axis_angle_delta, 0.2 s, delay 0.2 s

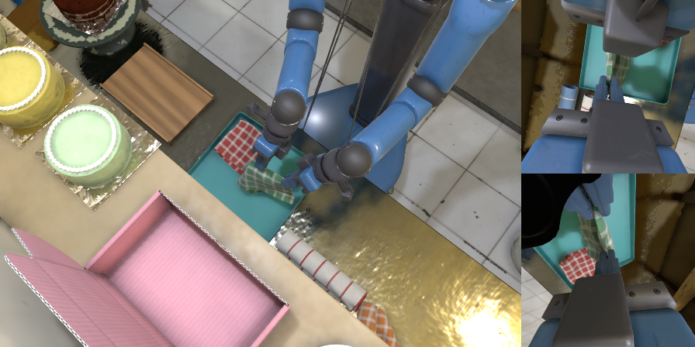R 543 16 995, 41 -6 -91, 91 10 40, 3. L 532 103 1001, 40 -49 -78, -91 -9 -41, 9. Base. Camera 796 334 2078, -20 -26 -94, -69 73 -5

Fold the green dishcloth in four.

right position: -0.3 0.4 0.1; rotation: -0.84 -0.52 -0.13 0.4; gripper: 0.4
left position: -0.3 0.4 0.1; rotation: -0.89 -0.45 0.07 0.4; gripper: 0.5
base: -3.5 6.1 0.0
